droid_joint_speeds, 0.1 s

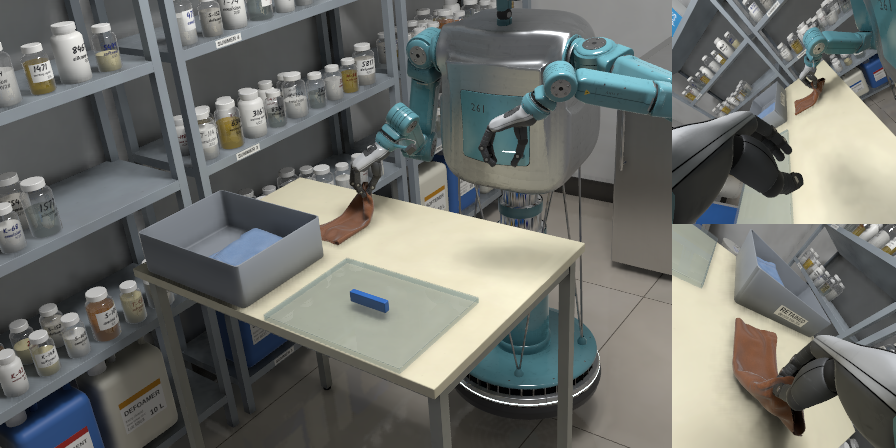R joints 0 13 -17 143 -28 -110 44, 353 -274 76, 1 -9 -100, 76 -64 6, 0, tips 15 44 122, 19 56 125, 3 53 123. L joints 82 66 -61 126 102 -64 -13, 401 175 263, 3 -8 -100, -33 94 -9, 30, tips 15 -24 125, 21 -69 126, 4 -69 126. Torso joints 301. Base. Camera 1858 994 953, -66 -61 -44, -63 76 -12

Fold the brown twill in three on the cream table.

[0.10, 0.01, 0.00, 0.00, 0.04, -0.10, -0.11, 1.00, 0.000, 0.000, 0.000, 0.000, 0.000, 0.000, 0.000, 0.000, 0.000, 0.00, 0.00, 0.00, 0.00, 0.00, 0.00, 0.00, 0.69, 0.000, 0.000, 0.000, 0.000, 0.000, 0.000, 0.000, 0.000, 0.000, 0.000, 0.000, 0.000, 0.00]
